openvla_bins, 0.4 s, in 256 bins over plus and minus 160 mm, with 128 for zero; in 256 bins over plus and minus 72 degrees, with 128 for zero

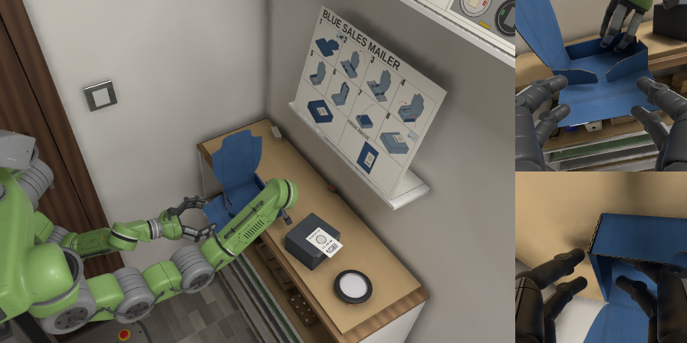R 49 87 1493, -5 11 99, -89 45 -10, 34, tips 19 -25 147, 18 25 146, -18 25 147, -18 -25 146. L -160 137 1438, 86 -18 49, 41 80 -43, 74, tips 19 45 147, 18 -44 147, -18 -44 147, -18 44 147. Base. Camera 2050, 0 -69 -73

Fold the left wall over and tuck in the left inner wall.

128 128 128 128 128 128 108 128 128 128 128 128 128 128 128 128 128 128 128 116 155 148 172 119 151 96 128 121 128 128 140 128 128 140 128 128 116 128 128 128 128
